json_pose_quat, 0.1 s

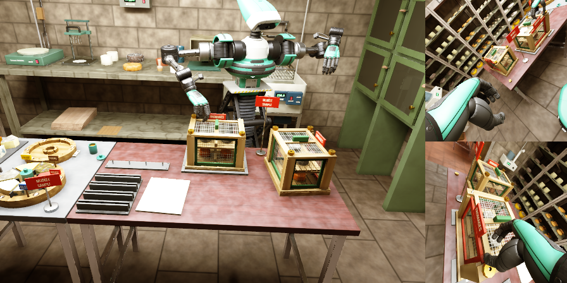R 417 -429 207, -1 0 -100, 85 52 -1, 36, tips 23 21 124, 24 72 125, 6 73 126, -10 40 66, -22 39 60. L 323 308 383, 0 0 -100, -79 61 0, 32, tips 15 -24 124, 21 -70 125, 4 -70 125, -13 -71 122, -28 -73 109. Base. Camera 1677 -762 766, -84 27 -47, 28 96 3
{"right": {"position": [0.417, -0.429, 0.207], "rotation": [0.005, -0.489, -0.872, 0.000], "gripper": 0.036, "thumb": [0.023, 0.021, 0.124], "index": [0.024, 0.072, 0.125], "middle": [0.006, 0.073, 0.126], "ring": [-0.010, 0.040, 0.066], "little": [-0.022, 0.039, 0.060]}, "left": {"position": [0.323, 0.308, 0.383], "rotation": [0.002, 0.443, -0.896, -0.001], "gripper": 0.032, "thumb": [0.015, -0.024, 0.124], "index": [0.021, -0.070, 0.125], "middle": [0.004, -0.070, 0.125], "ring": [-0.013, -0.071, 0.122], "little": [-0.028, -0.073, 0.109]}, "base": [0.000, 0.000, 0.000]}

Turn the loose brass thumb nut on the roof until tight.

{"right": {"position": [0.416, -0.453, 0.207], "rotation": [0.002, -0.488, -0.873, 0.000], "gripper": 0.032, "thumb": [0.015, 0.025, 0.124], "ring": [-0.010, 0.040, 0.065], "little": [-0.022, 0.040, 0.059]}, "left": {"position": [0.323, 0.307, 0.384], "rotation": [0.002, 0.443, -0.896, -0.002], "index": [0.021, -0.071, 0.125], "ring": [-0.013, -0.070, 0.122], "little": [-0.028, -0.072, 0.109]}, "base": [0.000, 0.000, 0.001]}
